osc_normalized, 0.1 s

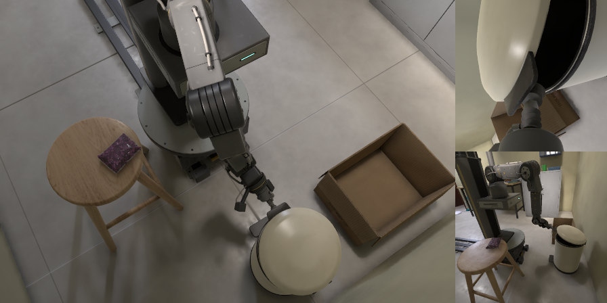R 543 -1 408, 79 18 -58, -37 -61 -69, 40. Camera 680 -253 1472, -33 20 -92, 52 86 0

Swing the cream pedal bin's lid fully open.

[0.058, -0.001, 0.139, 0.000, 0.000, 0.000, -1.00]
